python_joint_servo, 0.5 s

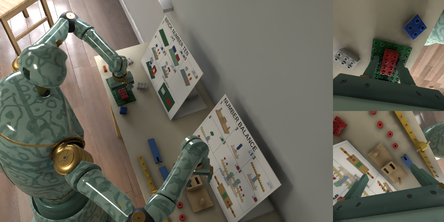R joints 123 78 -107 109 -121 110 -59, 456 -418 165, 0 0 -100, -81 58 0, 110. L joints 105 43 -113 115 104 -82 0, 457 188 24, 1 1 -100, -99 12 -1, 48. Torso joints 225. Base. Camera 94 -888 1374, 29 52 -80, 86 -51 -2
right.servo_j([2.147, 1.360, -1.867, 1.907, -2.115, 1.927, -1.037])
right.gripper.move(0.110)
left.servo_j([1.829, 0.750, -1.977, 2.002, 1.822, -1.439, 0.001])
left.gripper.move(0.048)
torso.move(0.225)
base.move(0.000, 0.000, 0.000)

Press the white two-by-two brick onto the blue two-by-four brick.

right.servo_j([2.150, 1.360, -1.866, 1.909, -2.116, 1.931, -1.037])
left.servo_j([1.926, 0.788, -1.981, 2.015, 1.926, -1.476, -0.026])
left.gripper.move(0.055)
